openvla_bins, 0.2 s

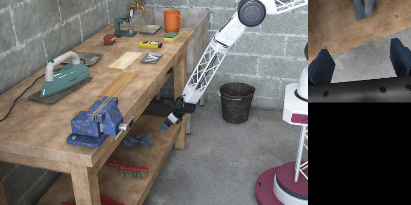R 83 126 2327, -49 59 64, 50 -41 77, 94. Camera 1619, -4 -89 -45

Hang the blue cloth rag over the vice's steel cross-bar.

103 138 151 130 126 133 255
